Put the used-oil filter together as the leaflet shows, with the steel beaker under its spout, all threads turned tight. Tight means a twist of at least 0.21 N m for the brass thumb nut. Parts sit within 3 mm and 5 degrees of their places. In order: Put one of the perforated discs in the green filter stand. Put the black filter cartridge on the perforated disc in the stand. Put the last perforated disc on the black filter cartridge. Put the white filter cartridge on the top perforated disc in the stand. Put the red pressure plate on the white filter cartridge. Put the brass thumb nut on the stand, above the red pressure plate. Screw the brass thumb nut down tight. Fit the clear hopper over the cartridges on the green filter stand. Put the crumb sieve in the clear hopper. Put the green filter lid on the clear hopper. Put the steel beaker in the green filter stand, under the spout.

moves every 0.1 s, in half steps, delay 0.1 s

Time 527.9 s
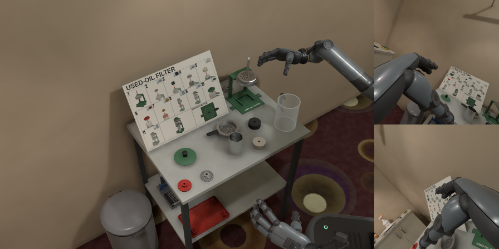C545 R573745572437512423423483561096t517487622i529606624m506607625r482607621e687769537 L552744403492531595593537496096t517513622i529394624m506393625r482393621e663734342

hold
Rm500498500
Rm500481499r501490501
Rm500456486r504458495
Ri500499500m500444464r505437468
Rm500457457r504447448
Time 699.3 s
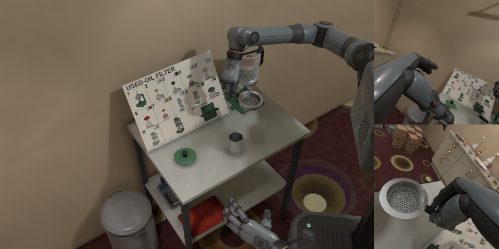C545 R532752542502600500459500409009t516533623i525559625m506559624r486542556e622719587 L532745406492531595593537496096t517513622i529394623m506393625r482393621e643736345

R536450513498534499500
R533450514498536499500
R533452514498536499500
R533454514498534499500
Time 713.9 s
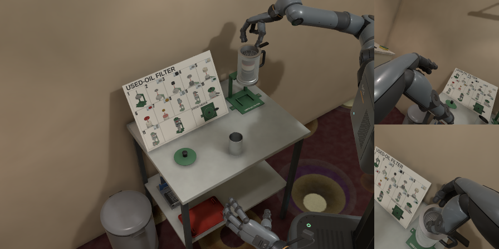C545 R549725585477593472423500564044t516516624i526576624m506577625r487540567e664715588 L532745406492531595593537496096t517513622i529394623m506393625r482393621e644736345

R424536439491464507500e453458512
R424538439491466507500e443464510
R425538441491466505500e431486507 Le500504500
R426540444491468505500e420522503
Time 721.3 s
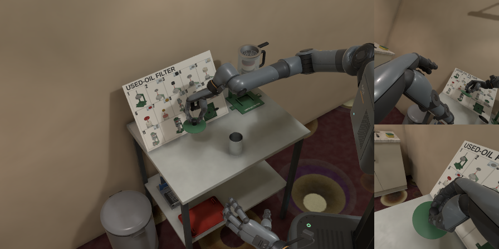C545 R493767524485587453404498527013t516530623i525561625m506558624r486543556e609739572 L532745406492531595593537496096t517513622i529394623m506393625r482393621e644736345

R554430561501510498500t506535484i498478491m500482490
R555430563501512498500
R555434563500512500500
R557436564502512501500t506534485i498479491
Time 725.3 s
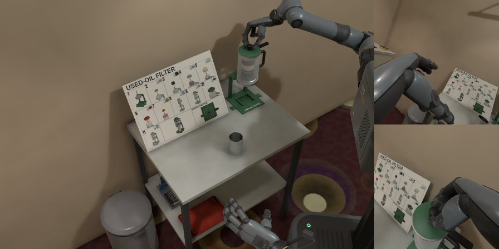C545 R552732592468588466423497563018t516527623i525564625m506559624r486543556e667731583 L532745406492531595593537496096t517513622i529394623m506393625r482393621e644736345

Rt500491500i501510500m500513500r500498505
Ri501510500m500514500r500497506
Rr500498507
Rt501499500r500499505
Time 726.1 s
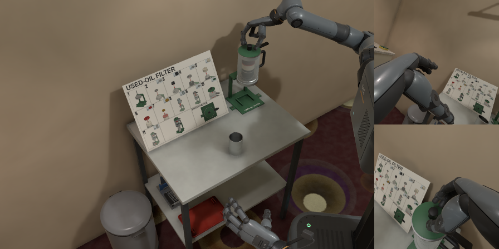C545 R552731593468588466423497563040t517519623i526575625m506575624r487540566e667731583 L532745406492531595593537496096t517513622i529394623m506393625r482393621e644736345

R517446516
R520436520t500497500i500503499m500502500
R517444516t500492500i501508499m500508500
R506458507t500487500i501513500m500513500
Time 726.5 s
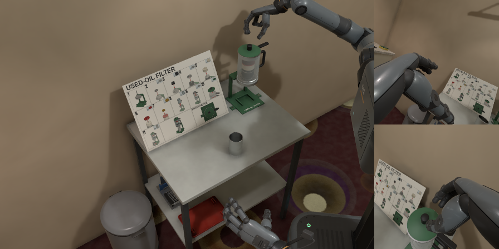C545 R555719596468588466423496563042t517518624i526576625m506576624r487540567e666728585 L532745406492531595593537496096t517513622i529394623m506393625r482393621e644736345

R485474485499500502500t500484500i501515500m500515500
R467492461497500503500m500511500
R452510440493502506500e488486508
R445522426490502509500t500498500
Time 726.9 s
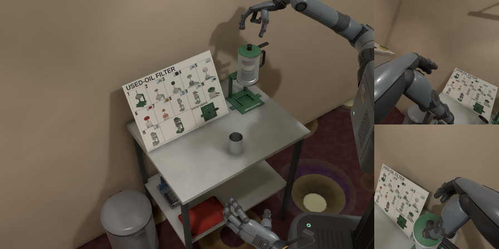C545 R551715591466587464423497564074t517502624i528592625m506592624r487540567e663725586 L532745406492531595593537496096t517513622i529394623m506393625r482393621e644736345

R447534422487504510500
R451544422486504511500
R459552423486502511500
R465558424484502511500
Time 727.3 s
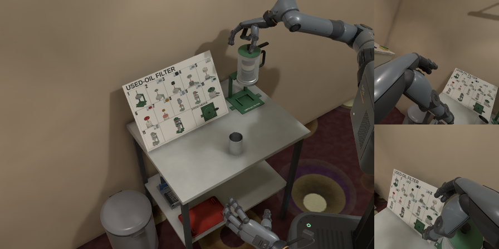C545 R539723574460581457425497566076t517501624i528592624m506593624r487540567e660724587 L532745406492531595593537496096t517513622i529394623m506393625r482393621e644736345

R472564424484504513500
R477570427485504513500
R487574429485504513500
R495578432484504513500
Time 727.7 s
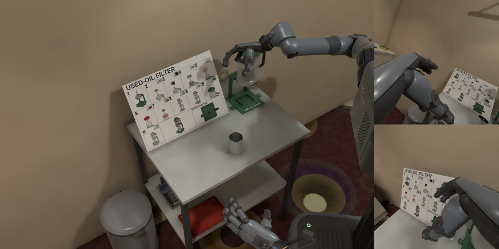C545 R533737557451572450427498568076t517501624i528592624m506593624r487540567e658733584 L532745406492531595593537496096t517513622i529394623m506393625r482393621e644736345

R501582437486502511500
R509584439486502511500
R517586442486504511500e539568430
R520588448490502509500
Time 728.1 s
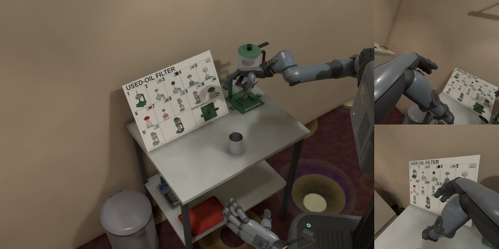C545 R534755542444561444429500570076t517501624i528592624m506593624r487540567e662749573 L532745406492531595593537496096t517513622i529394623m506393625r482393621e644736345

R525590452493500506500
R530590456
R531588459
R529582464
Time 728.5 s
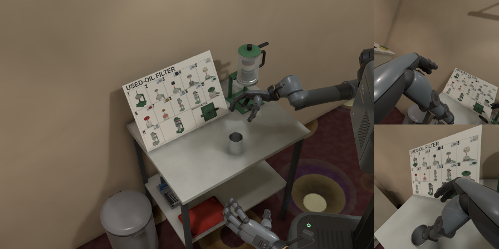C545 R539774531441556442429500571076t517501624i528592624m506593624r487540567e672760557 L532745406492531595593537496096t517513622i529394623m506393625r482393621e644736345

R518564473e524512454
R509542480e511508470
R502522490e505506485
Re502502496
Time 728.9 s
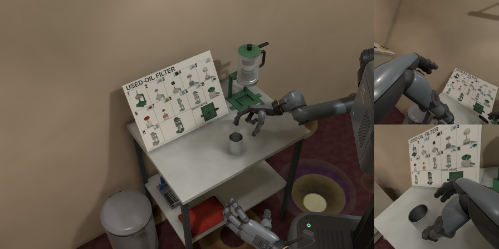C545 R543786526441556442429500571076t517501624i528592624m506593624r487540567e678764546 L532745406492531595593537496096t517513622i529394623m506393625r482393621e644736345

hold
hold
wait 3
R499498502
hold
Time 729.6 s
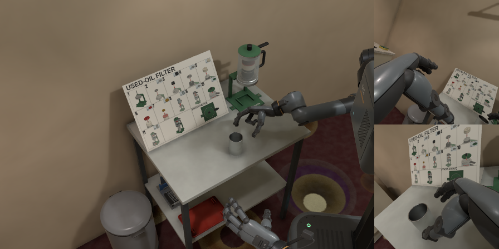C545 R543787526441556442429500571076t517501624i528592624m506593624r487540567e678764545 L532745406492531595593537496096t517513622i529394623m506393625r482393621e644736345

hold
hold
R491508492499502502500
R482518481
R474528475
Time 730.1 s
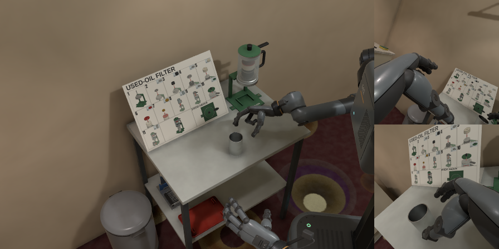C545 R542787525441556442430500571076t517501624i528592624m506593624r487540567e677765544 L532745406492531595593537496096t517513622i529394623m506393625r482393621e644736345

R468532473
R472528475e471520476
R480524480e479514482
R485518485e485510485
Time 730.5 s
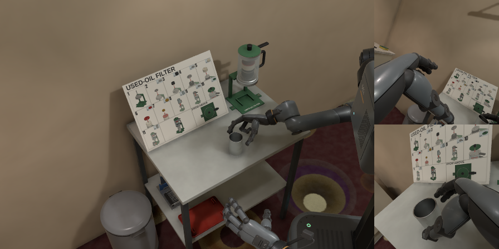C545 R536793519441556442430499571076t517501624i528592624m506593624r487540567e671770538 L532745406492531595593537496096t517513622i529394623m506393625r482393621e644736345

R488512488
R494508493
hold
hold
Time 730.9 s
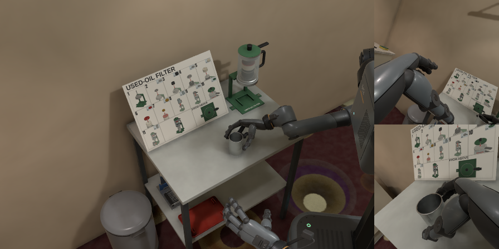C545 R533796516441556442430499571076t517501624i528592624m506593624r487540567e668771535 L532745406492531595593537496096t517513622i529394623m506393625r482393621e644736345

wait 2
Rt500503500i500496500m500497500
Rt500508500i499490500m500491500
R500500500t500512500i499487500m500488500
Rt500511500i499487500m500488500
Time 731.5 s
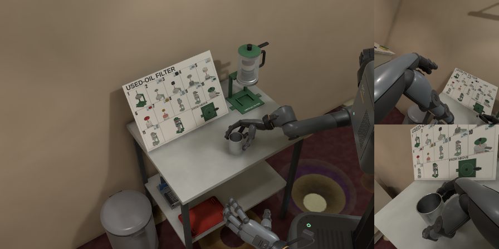C545 R533796517441556442430499571069t517503624i527589624m506590624r487540567e668771535 L532745406492531595593537496096t517513622i529394623m506393625r482393621e644736345

Rt500511500i499495500m500489500
Rt500498500i500500501m500495500
Rt500505500i500497500
Rt501521497i499488498m500491497r500500498
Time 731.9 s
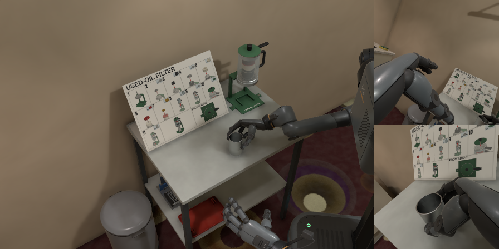C545 R533796517441556442430499571052t517511624i527580625m506579625r487540567e668771535 L532745406492531595593537496096t517513622i529394623m506393625r482393621e644736345

Rt503537491i499482496m500485495r500500497
Rt504540489i498481496m500482494
Rt504542488i498478495m500480494r500500497
R500498500t504541488r500500497
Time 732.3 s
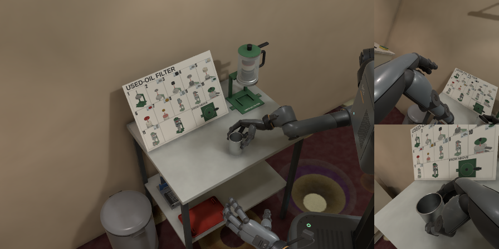C545 R533796517441556442430499571048t517513624i526578624m506578624r487540564e668771535 L532745406492531595593537496096t517513622i529394623m506393625r482393621e644736345

R500496500t504540488
R500488500t504537490i498480496m500481495r500500497
R500478500t504533492i499482497m500483496
R500472500t504530493i499483497m500485496r500500497
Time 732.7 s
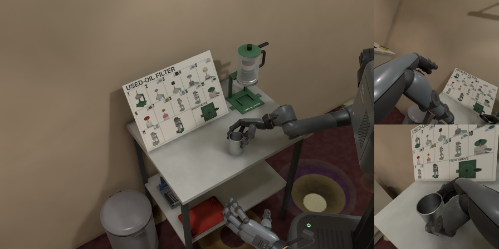C545 R533795517441556442430500571048t516513624i526578625m506578624r487540560e668771535 L532745406492531595593537496096t517513622i529394623m506393625r482393621e644736345

R500472500t504527495i499485498m500486497r500501497
R500476500t503525496i499486498m500487497
R500482500t503523496m500488497
Ri499487498r500501499
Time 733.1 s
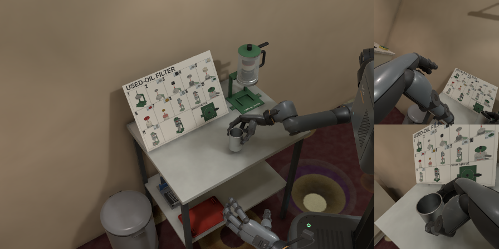C545 R533789517441556442430500571048t516513624i526578625m506578625r487541557e668771537 L532745406492531595593537496096t517513622i529394623m506393625r482393621e644736345

Rt503525496i499487498
Rt503531493i499483497m500485496r500501499
Rt504535491i498481496m500483495
R501498503500502500500t504537491m500482495
R510492513500506500500
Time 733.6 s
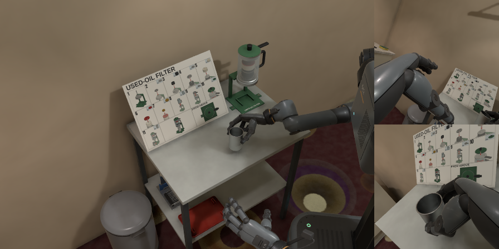C545 R533789517441556442430499571048t517513624i526578625m506578625r486542556e668771538 L532745406492531595593537496096t517513622i529394623m506393625r482393621e644736345

R519486528500510500500t504536491
R533492549500516500500t503534491i499482496m500484495e535490489
R545500567500524500500t503532493i499483497m500485496e550486476
R552502577501528498500t503530493i499484497m500486496e551486459
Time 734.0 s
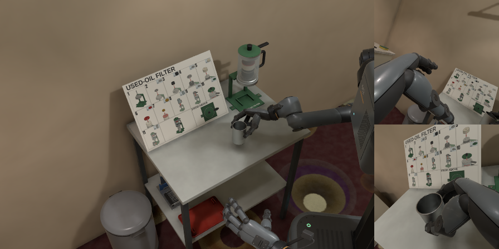C545 R538787525435556448438500578048t517513624i526577625m506578625r486542556e673769536 L532745406492531595593537496096t517513622i529394623m506393625r482393621e644736345

R553504580501532498500t503529494i499485497e546488448
R553502580501534498500t503528494m500487496e540488448
R552502581501534498500t503527495i499486498e534484467
R552500581501532498500e531484479
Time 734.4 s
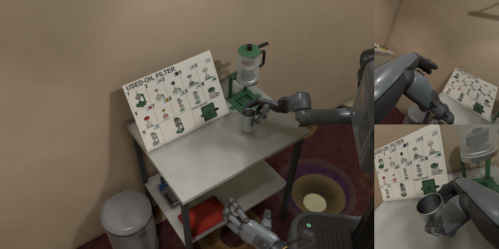C545 R550788544425557466459500591048t516513624i526577625m506577625r486542556e683766526 L532745406492531595593537496096t517513622i529394623m506393625r482393621e644736345

R552498581501532498500e528484490
R550496581501530498500t503528495e523486492
R547498577502524501500i499485497e518490488
R536504562500516500500e514492493
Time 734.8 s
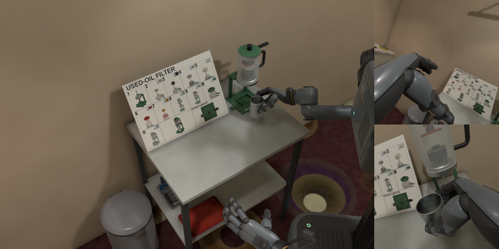C545 R561787563420558484480500598048t517513624i526577625m506578624r486542556e690763524 L532745406492531595593537496096t517513622i529394623m506393625r482393621e644736345

R524512545t503530494m500486496e509492504
R506524535500502500500t504532493i499484497e496502509
R491532531t504534492m500485496e483512510
R480524531i499483497e476514516
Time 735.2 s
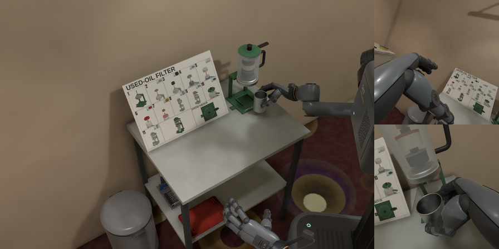C545 R565791573420558488485500599048t517512624i526577625m506577624r486542556e691762524 L532745406492531595593537496096t517513622i529394623m506393625r482393621e644736345

R481514529e475514513
R490506518
R498500506t504532493
hold
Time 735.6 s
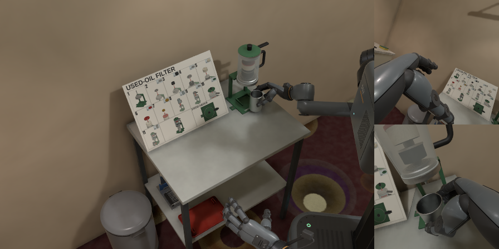C545 R561794577420558488485500599048t517513624i526577625m506577624r486542556e687764527 L532745406492531595593537496096t517513622i529394623m506393625r482393621e644736345

Rt504530493i499484497m500486496
hold
Rt503529494i499485497
R501500498
hold
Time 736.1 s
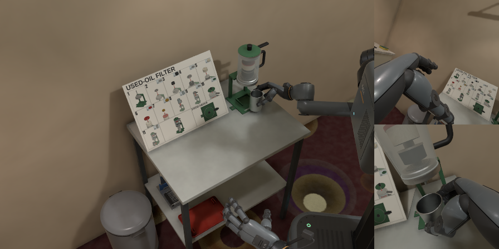C545 R561794578420558488485500599048t517513624i526577625m506577624r486542556e687764527 L532745406492531595593537496096t517513622i529394623m506393625r482393621e644736345

R501502498
hold
R500500500
hold
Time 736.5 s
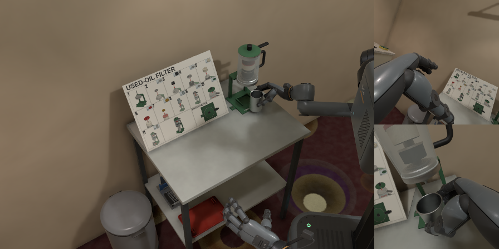C545 R562794577420558488485500599048t517513624i526577625m506577624r486542556e687764526 L532745406492531595593537496096t517513622i529394623m506393625r482393621e644736345

R496498505
R487500514
R482502522
R478500530
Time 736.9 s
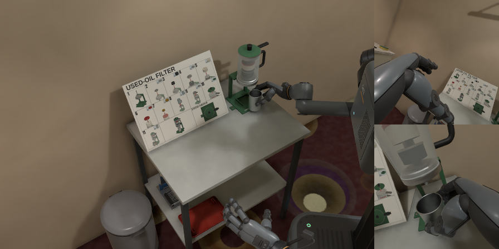C545 R560794579420558488485500599048t517513624i526577625m506577624r486542556e686765528 L532745406492531595593537496096t517513622i529394623m506393625r482393621e644736345

R479500534
R479498534
R479498534
R481500533
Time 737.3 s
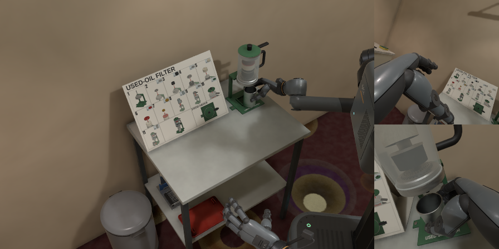C545 R555795586420558488485500599048t517513624i526577625m506577624r486542556e681766534 L532745406492531595593537496096t517513622i529394623m506393625r482393621e644736345

R484502526
R491506516
R497506507
hold
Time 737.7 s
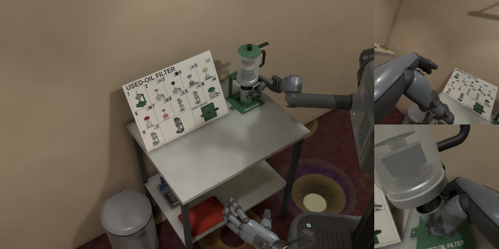C545 R552796591420558488485500599048t517513624i526577625m506577624r486542556e677767539 L532745406492531595593537496096t517513622i529394623m506393625r482393621e644736345

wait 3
R500500500t501522496i499489498m500490497
Rt500508499i500496499m500496499
Rt500499500i500501500m500501500
Rt500499500i500501500m500501500
Rt501499500i500502500m500502500
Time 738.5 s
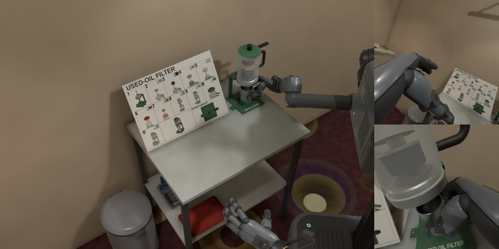C545 R552796591420558488485500599051t517510623i526579625m506579624r486542556e677767539 L532745406492531595593537496096t517513622i529394623m506393625r482393621e644736345

Rt500499500i500502500m500502500
Rt500495500i501506500m500506500r500499502
Rt500491500i501510500m500510500r500499505
Ri501510500m500510500r500497506
Rt500496500r500498506
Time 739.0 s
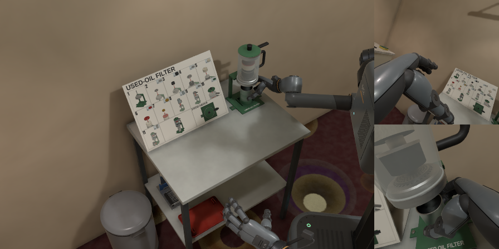C545 R552796591420558488485500599066t517504623i527587625m506587625r487541559e677767539 L532745406492531595593537496096t517513622i529394623m506393625r482393621e644736345

Rr500499505
Rt500501500r500501504
R502498501r500501503
R518498504e517492501
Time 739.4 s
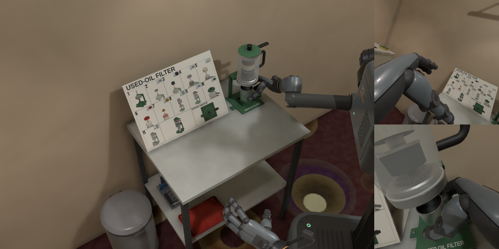C545 R552796591420558488485500599072t517502623i528591625m506591624r487540565e677767539 L532745406492531595593537496096t517513622i529394623m506393625r482393621e644736345

R537498505r500500501e534484497
R556498507e547476492
R567494507e555470489
R577492509e562462488
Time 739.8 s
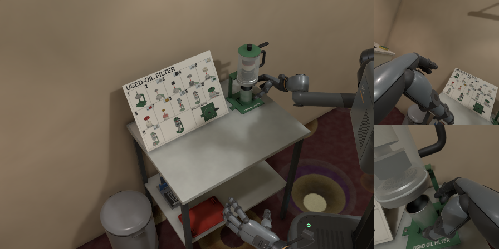C545 R561795593420558488485500599072t517502623i528591625m506591624r487540567e683764538 L532745406492531595593537496096t517513622i529394623m506393625r482393621e644736345

R582484512e568454488
R578466510e568446495
R569452508e563440501
R548454505e547448503
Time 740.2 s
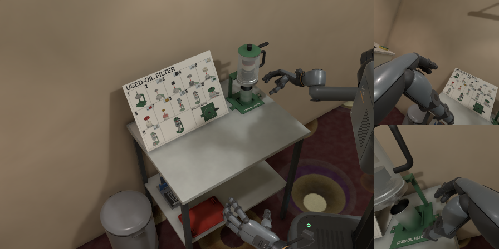C545 R579789595420558488486500599072t517502623i528591625m506591624r487540567e698754536 L532745406492531595593537496096t517513622i529394623m506393625r482393621e644736345

R529466504e529462504
R513482501
hold
hold
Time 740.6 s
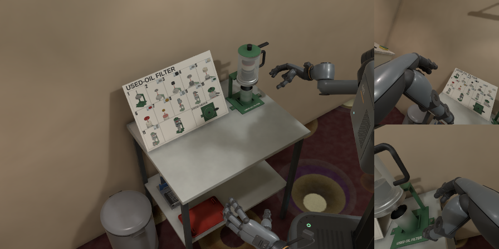C545 R584783596420558488486500599072t517502623i528591625m506591624r487540567e705745537 L532745406492531595593537496096t517513622i529394623m506393625r482393621e644736345

hold
R502500501
hold
hold
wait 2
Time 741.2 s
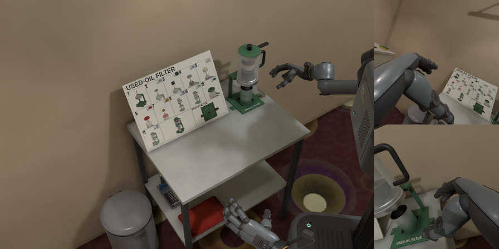C545 R585783596420558488486500599072t517502623i528591625m506591624r487540567e705745537 L532745406492531595593537496096t517513622i529394623m506393625r482393621e644736345

hold
hold
hold
hold
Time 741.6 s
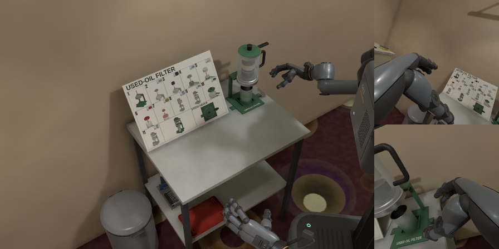C545 R585783596420558488486500599072t517502623i528591625m506591624r487540567e705745537 L532745406492531595593537496096t517513622i529394623m506393625r482393621e644736345

hold
hold
hold
hold
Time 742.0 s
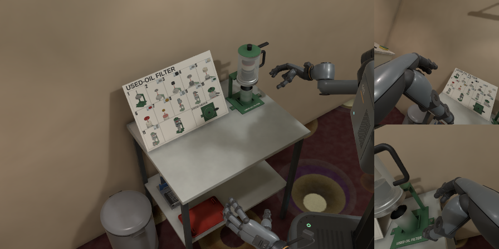C545 R585783596420558488486500599072t517502623i528591625m506591624r487540567e705745537 L532745406492531595593537496096t517513622i529394623m506393625r482393621e644736345

done
